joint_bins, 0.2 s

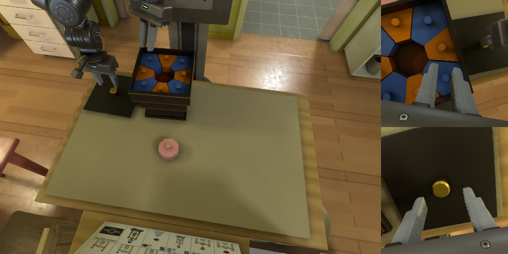R joints 117 36 -120 132 -66 8 8, 410 -252 85, 0 -1 -100, -11 -99 1, 50. L joints 131 -5 -90 117 -69 10 9, 385 -84 249, 35 -20 -91, -50 -87 0, 18. Torso joints 640. Base. Camera 884 85 696, -46 -3 -89, -8 100 1

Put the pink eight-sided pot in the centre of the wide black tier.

123 124 122 127 134 119 129 116 120 137 117 108 128 136 96 70 128 128 128 128
